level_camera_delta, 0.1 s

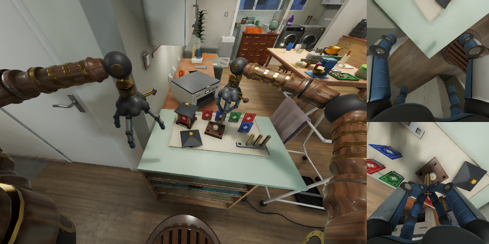R 276 516 625, 0 100 -1, -96 0 28, 9, tips 0 -14 178, 14 0 178, 0 15 178, -14 0 178. L -209 431 406, 0 100 0, 100 0 -5, 195, tips 0 110 179, 110 0 179, 0 -110 179, -110 0 179. Base. Camera 728, 0 71 71, 100 0 0

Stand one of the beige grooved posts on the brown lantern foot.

R469496536502507500491t500527481i463500471m500462470r537500470 L500500500 B500500500
